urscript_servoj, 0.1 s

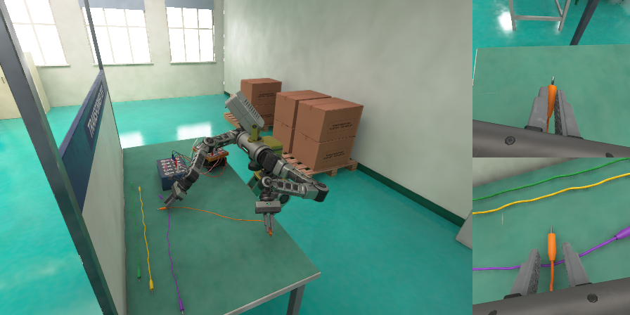R joints 96 -19 -115 43 67 -58 -102, 642 115 34, 72 -2 -69, -2 -100 0, 31. L joints 114 116 -101 135 39 -99 -102, 271 574 110, 27 72 -64, 94 -35 0, 10. Torso joints 270. Base. Camera 734 1214 858, -37 -81 -46, -91 41 2
servoj([1.6684, -0.3321, -2.0119, 0.7432, 1.1776, -1.0167, -1.7814]) # right
rq_move(184) # right
servoj([1.9884, 2.0326, -1.7692, 2.3543, 0.6722, -1.7229, -1.7815]) # left
rq_move(231) # left
set_torso([0.270])
set_base([0.000, 0.000, 0.0000])

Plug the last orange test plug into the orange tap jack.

servoj([1.6672, -0.3321, -2.0111, 0.7398, 1.1786, -1.0159, -1.7853]) # right
rq_move(255) # left
